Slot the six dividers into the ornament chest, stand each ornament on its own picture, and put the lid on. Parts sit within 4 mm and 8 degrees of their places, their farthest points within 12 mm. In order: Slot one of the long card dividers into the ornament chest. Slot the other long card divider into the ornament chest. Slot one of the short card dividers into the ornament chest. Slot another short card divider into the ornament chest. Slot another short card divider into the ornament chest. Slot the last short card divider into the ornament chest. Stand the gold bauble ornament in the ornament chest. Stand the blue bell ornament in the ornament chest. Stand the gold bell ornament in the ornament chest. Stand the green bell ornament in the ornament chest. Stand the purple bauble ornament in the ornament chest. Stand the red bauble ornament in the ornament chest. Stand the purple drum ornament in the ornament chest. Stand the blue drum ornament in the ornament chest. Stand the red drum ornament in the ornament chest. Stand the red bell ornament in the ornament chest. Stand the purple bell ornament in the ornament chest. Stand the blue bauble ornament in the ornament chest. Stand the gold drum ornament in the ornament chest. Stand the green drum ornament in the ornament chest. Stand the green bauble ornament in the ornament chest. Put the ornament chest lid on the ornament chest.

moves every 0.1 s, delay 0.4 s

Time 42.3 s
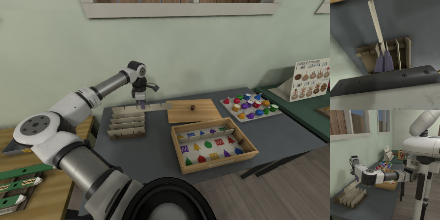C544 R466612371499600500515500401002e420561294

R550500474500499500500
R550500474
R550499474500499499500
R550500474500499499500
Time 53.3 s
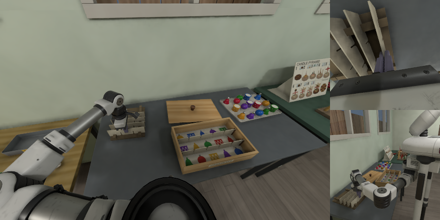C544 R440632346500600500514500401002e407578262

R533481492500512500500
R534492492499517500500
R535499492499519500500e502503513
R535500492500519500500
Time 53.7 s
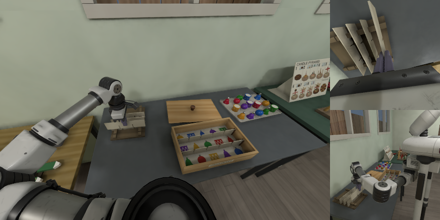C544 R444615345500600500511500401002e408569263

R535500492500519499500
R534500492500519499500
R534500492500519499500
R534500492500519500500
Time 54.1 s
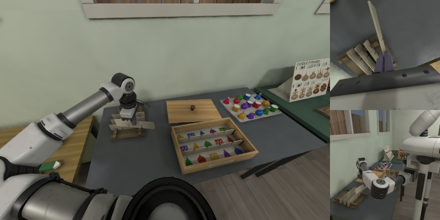C544 R459612342499600500487500401002e409567267

R535500491500519500500
R535500491500519500500
R534500492499519500500
R534500492499519500500
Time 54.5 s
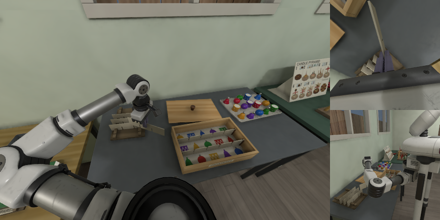C544 R473612338500600500460500408002e410567273

R535500492500519499500
R535500492500519499500
R534500492500519500500
R534500491500519500500
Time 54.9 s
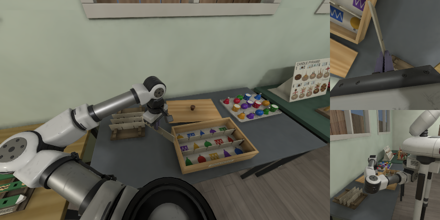C544 R488612334499600500436499423002e413567283

R534500491500519499500
R534500492500518499500
R535500492500519500500
R535501492500518500500
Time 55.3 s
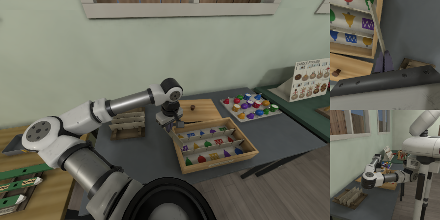C544 R504612330499600500416500446002e421566297

R536503491500514500500
R535506492500509500500
R526508494500505500500
R516508496
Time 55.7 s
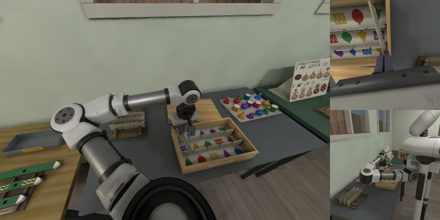C544 R517612327500600500405500468002e428565307

R507506498
R503504499
hold
R500501500
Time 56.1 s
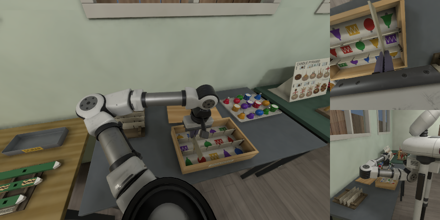C544 R529614324499600500402499480002e439564318

hold
hold
hold
hold
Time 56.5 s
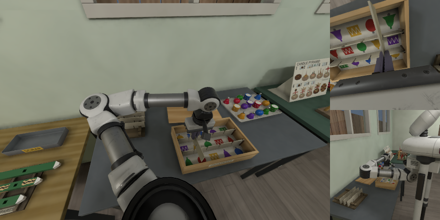C544 R530616324500600500402500480002e441565319

R499500500
hold
R499500500
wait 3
R500502501503500500500
R500504502506500500500
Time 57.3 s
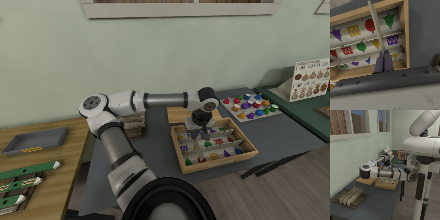C544 R530616324500600500402500480002e440565319

R500506501
R500507500
R500506499
R501505498
R501505499499500500500
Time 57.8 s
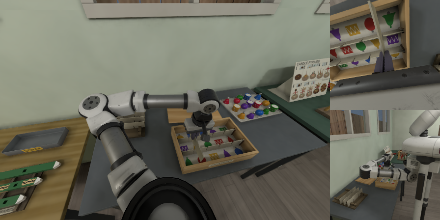C544 R530617324500600505402501480002e440565319

R500507500498500500500
R499508501497500499500
R499509501497500499500
R500512501
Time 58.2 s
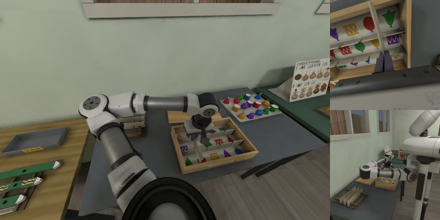C544 R530620324500600506402501480002e440566319

R500517500
R500522500
R500526499
R500523499
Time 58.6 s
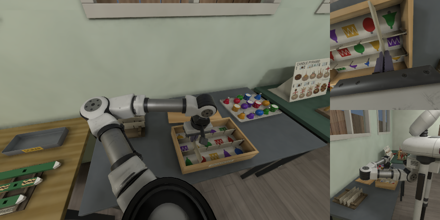C544 R530623324501600502402501480002e440568319

R500518500
R500512500
R500507500
hold
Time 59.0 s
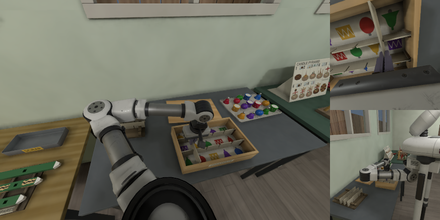C544 R530631324501600502402501480002e440572319

R499504500
hold
hold
R500500500500500500500
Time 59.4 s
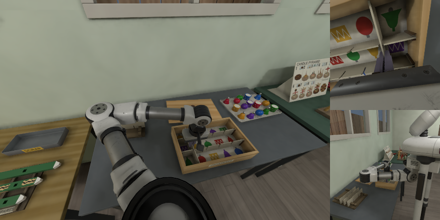C544 R530636324501600501402501480002e440575320

hold
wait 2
R500500500500500500514
hold
hold
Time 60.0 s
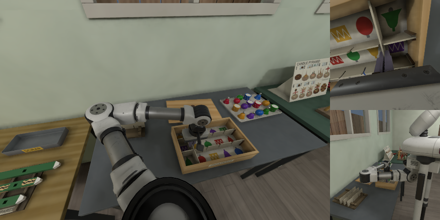C544 R530635324501600501402501480002e439575319

hold
R500498500
R500494500500500501500
R500487500
R500478500
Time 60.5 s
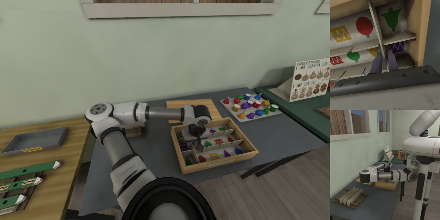C544 R530635324501600501402501480016e439575319

R497471501
R490464504
R482466507500497500503
R472478511500491500500
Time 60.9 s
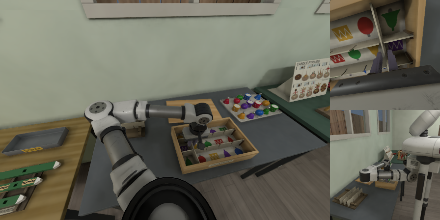C544 R530632324500600501402500480016e440573320

R466491513500485500504
R464497513500481500500
R465500512500480500500
R465501513500480500500
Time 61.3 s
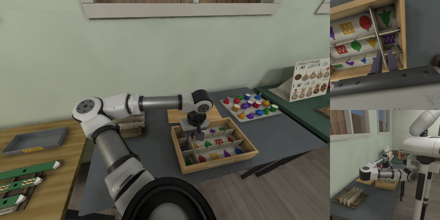C544 R525618326500600501403501477016e436566316

R466501513500480500504
R466500513500480500500
R465500513500481500500
R465500513500481500500
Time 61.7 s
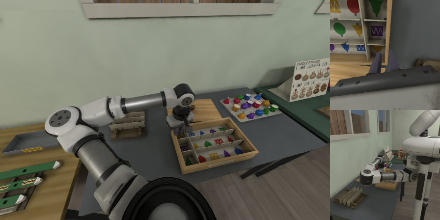C544 R510617332500600501412501452020e425566304

R466500513500480501503
R466500512500480501500
R466500512500480500500
R465500513500480500500
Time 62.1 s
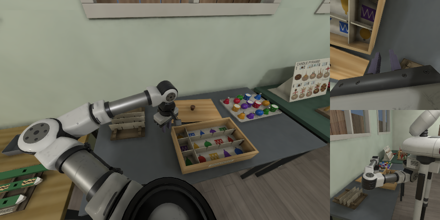C544 R495617337501600501430501429024e418567293

R466500513500480500503
R466500513500481500500e495503487
R466500513500481500500
R465500512500480501500
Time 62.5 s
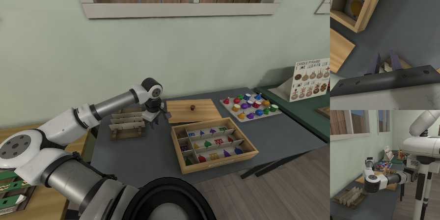C544 R481617343500600501454501411027e414566284

R466500512500480501504
R466500512500480501500
R465501513500482500500
R464503514500486500500
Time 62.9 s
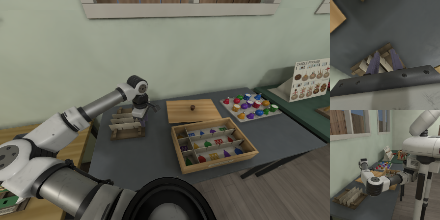C544 R465617349500600500484500401030e411567276

R466504513500491500500
R474505509
R484506506500499501503
R493505503
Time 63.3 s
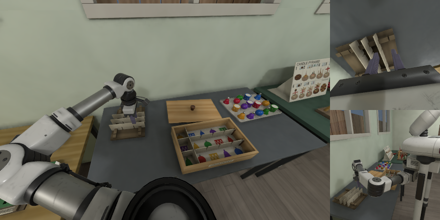C544 R452617354500600500508500400034e410567274

R498503501
hold
hold
hold
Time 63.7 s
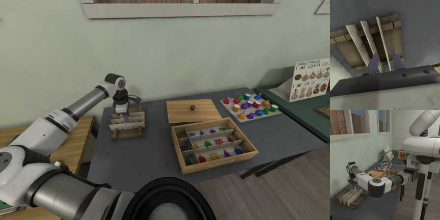C544 R442619357500600500514500401034e410568273

hold
R496508499500500500488
R491517499500500500479
R491525499
R494527499500500500479
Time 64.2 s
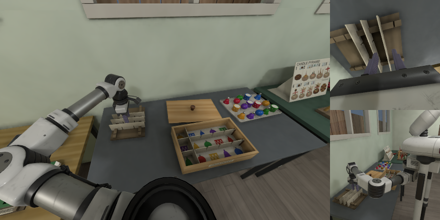C544 R442620357500600500514500401037e410568273

R497524499
R499518499
R500511500
R500505500
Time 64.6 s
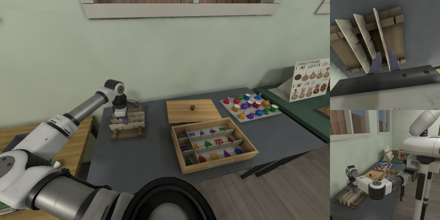C544 R439629357500600500514500401014e409573272

R500502500
hold
hold
R500500500500500500486
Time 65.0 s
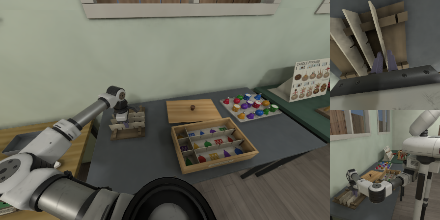C544 R439634357500600500514500401014e409575272

hold
hold
hold
hold
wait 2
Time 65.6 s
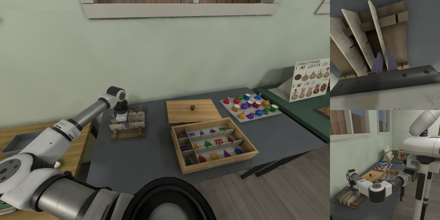C544 R439634357500600500514500401014e409575272

hold
R500491500
R500480500
R501465500
R505455499
R517456496500503499500
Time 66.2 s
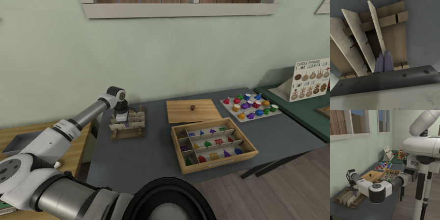C544 R439634357500600500514500401002e409575272

R530466493500506499500
R538481490500512500500e503494507
R541493489500517500500
R542500489500519499500
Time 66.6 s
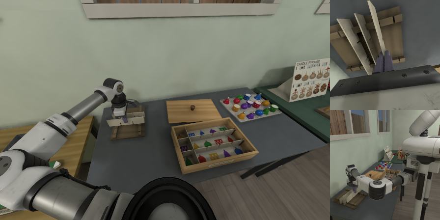C544 R440621357499600500514500401002e409569272

R543500489499519499500
R543500489499519500500
R543500489500519500500
R543500489500519499500
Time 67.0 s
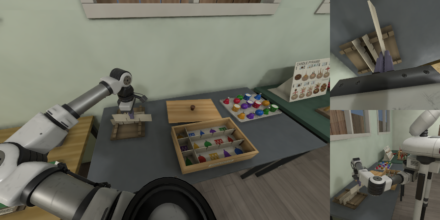C544 R454612353500600500498500400002e411565274

R542500489500519499500
R542500490500519500500
R543500489500519500500
R543500489499519500500
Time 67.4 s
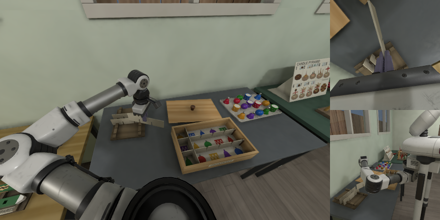C544 R472612348499600500470500405002e413564280

R542500489500519499500
R542499489500519499500
R542499489500519500500
R543500489500519500500
